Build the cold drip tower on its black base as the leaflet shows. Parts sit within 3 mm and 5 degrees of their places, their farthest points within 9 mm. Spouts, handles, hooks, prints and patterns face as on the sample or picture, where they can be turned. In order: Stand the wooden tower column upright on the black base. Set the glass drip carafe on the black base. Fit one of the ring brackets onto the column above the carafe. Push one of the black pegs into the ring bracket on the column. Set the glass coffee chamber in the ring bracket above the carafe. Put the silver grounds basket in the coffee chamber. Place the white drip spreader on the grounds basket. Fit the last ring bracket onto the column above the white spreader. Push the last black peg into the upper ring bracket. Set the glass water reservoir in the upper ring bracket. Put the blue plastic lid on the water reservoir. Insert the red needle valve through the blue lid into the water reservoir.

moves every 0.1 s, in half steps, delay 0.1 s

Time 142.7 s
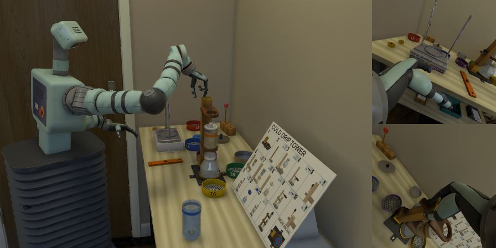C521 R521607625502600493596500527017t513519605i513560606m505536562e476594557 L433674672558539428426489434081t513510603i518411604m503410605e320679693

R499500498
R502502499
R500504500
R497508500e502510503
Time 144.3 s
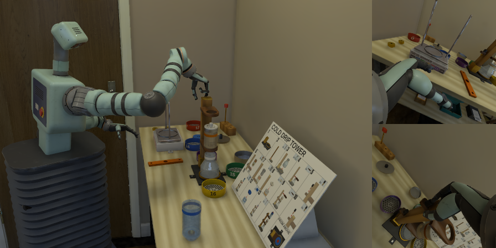C521 R522609625504600494596498527016t513519605i512559605m505536562e476596556 L433674672558539428426489434081t513510603i518411604m503410605e320680693

Ri500501501
R499500498498500504500i500501500
R499490498496500505500
R500484500496500505500
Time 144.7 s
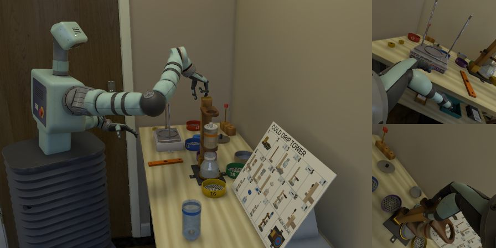C521 R522609625503600494596499527017t513519605i512560606m505536562e476596557 L433674672558539428426489434081t513510603i518411604m503410605e320680693

R498486501
R496492501
hold
hold
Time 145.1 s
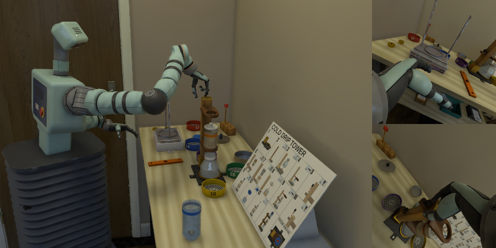C521 R522607624500600492596502527017t513519605i512560606m505536562e477595558 L433674672558539428426489434081t513510603i518411604m503410605e320680693

hold
Re509524516
Re514546522
Re516550531
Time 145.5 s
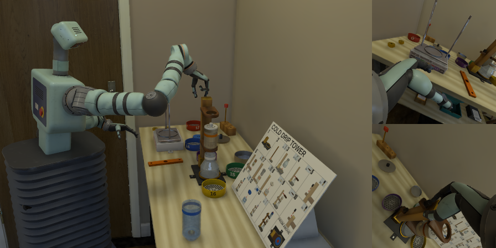C521 R522607624500600492596502527017t513519605i512560606m505536562e477597559 L433674672558539428426489434081t513510603i518411604m503410605e320679693

Re513544530
hold
hold
hold
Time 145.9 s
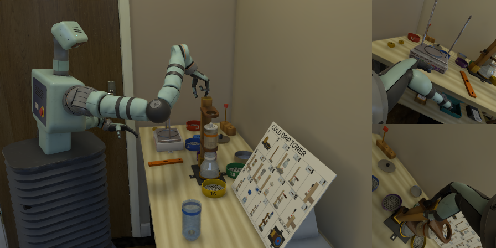C521 R522607624500600492596502527017t513519605i512560606m505536562e480605564 L433674672558539428426489434081t513510603i518411604m503410605e320679693

hold
hold
R497474500t499497500i500502500
R497454492500504500500t499492500i500508500
R497464460502516499500t499486500i500513500e490474477
